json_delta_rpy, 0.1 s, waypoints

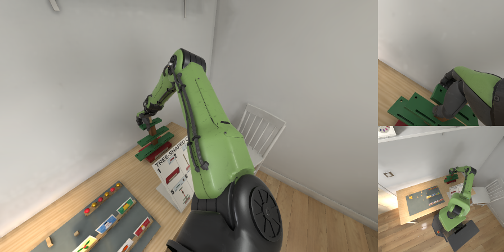R 610 -450 245, 4 5 -100, 99 -15 4, 44, tips 14 18 124, 23 79 126, 6 75 125, -10 42 59. Base. Head -60 39. Camera 92 -75 723, 39 -68 -63, -87 -50 0

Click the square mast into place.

{"arm": {"position": {"x": -0.1, "y": -0.9, "z": -0.4}, "rotation": {"roll": 0.4, "pitch": -0.5, "yaw": 0.2}, "grip": 0.56, "thumb": {"thumb_x": 0.0, "thumb_y": -5.8, "thumb_z": 0.3}, "index": {"index_x": 0.0, "index_y": 2.7, "index_z": -0.1}, "middle": {"middle_x": 1.0, "middle_y": 6.3, "middle_z": 0.2}, "ring": {"ring_x": 0.0, "ring_y": -1.2, "ring_z": 6.1}}, "head": {"pan": 0.1, "tilt": 0.0}}
